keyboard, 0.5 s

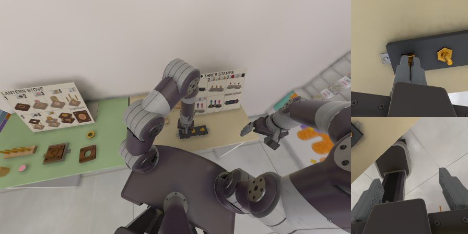R 360 506 190, 0 100 1, 94 1 -33, 94. L 62 732 317, 1 100 1, 99 -1 -17, 6. Base. Camera 782, 0 87 50, 100 0 0

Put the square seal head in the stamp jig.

L> f2 e1 x6
